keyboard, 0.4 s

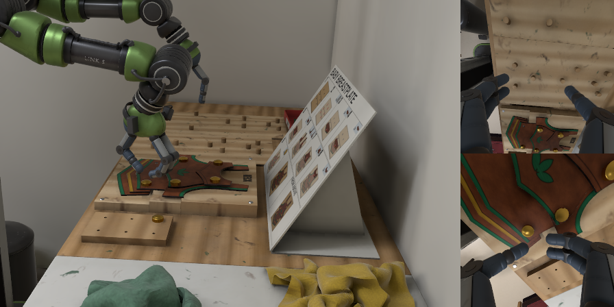R -151 422 1040, 6 100 -1, 88 -6 -47, 24, tips 0 -21 129, 12 20 130, -12 20 131. L -114 350 1423, -1 100 -1, 100 1 -3, 89, tips 0 53 145, 12 -52 147, -12 -53 146. Base. Camera 453, 1 33 94, 100 -4 0

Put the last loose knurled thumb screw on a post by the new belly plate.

R> d13 s43 k2 q44 j4
